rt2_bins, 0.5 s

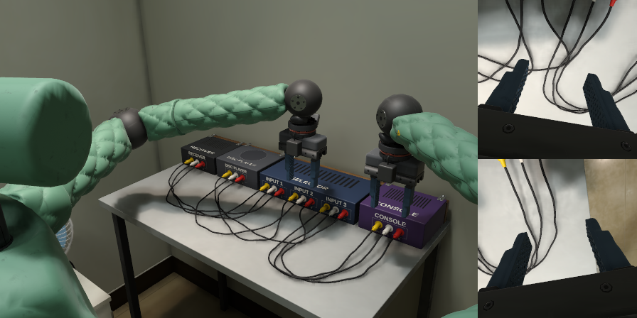R 796 -68 936, 0 0 -100, 15 -99 0, 60. L 760 160 937, -1 0 -100, 15 -99 0, 60. Base. Camera 17 -521 1431, 57 72 -40, 77 -64 -5

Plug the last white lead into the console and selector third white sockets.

1 128 128 128 128 128 128 116 128 128 128 128 128 128 115 128 128 128
